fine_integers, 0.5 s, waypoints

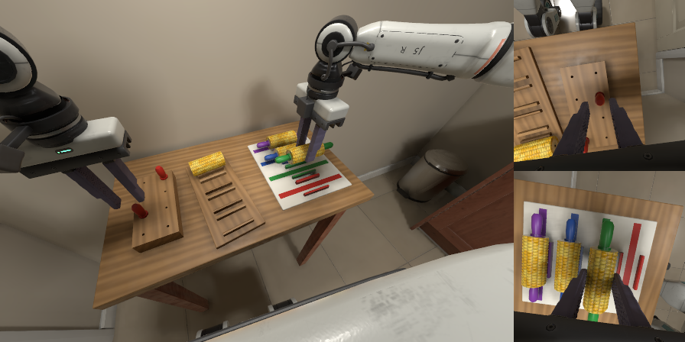R 467 -253 85, 0 0 -100, -99 -11 0, 42. L 412 185 109, 0 0 -100, -10 99 0, 34. Base. Head -16 49. Camera 146 -21 423, 64 -18 -75, -27 -96 0
46725,-25258,8485,-23354,20967,57,4194,41186,18523,10924,1632,-31346,-21,3447,0,0,0,-2716,8480

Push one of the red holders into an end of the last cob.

46739,-25116,7286,-23325,20964,47,3903,41172,18566,10932,1636,-31344,-9,3448,0,2,-2,-2707,8480
